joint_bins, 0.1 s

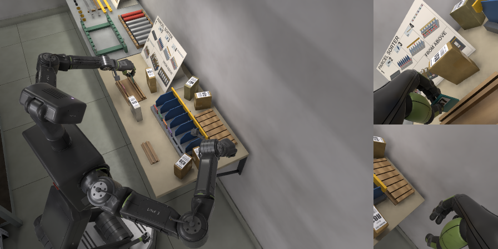R joints 107 69 -104 108 -110 60 -135, 521 -322 263, 2 1 -100, 100 1 2, 26, tips 15 26 125, 24 67 125, 6 67 125, -10 40 66, -22 39 59. L joints 93 67 -120 78 70 -17 16, 586 484 117, 21 19 -96, -96 21 -17, 0, tips 15 -38 124, 24 -54 125, 6 -53 125, -10 -40 61, -21 -40 55. Torso joints 445. Base. Camera -17 -668 1326, 41 43 -81, 74 -67 1

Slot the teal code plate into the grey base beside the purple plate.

128 128 128 128 128 128 128 68 128 128 128 128 128 128 128 128 128 128 128 128 128 128 128 129 133 136 149 110 113 146 2 128 128 128 128 128 128 128 128 128 128 127 126 128 127 126 128 128 128 128
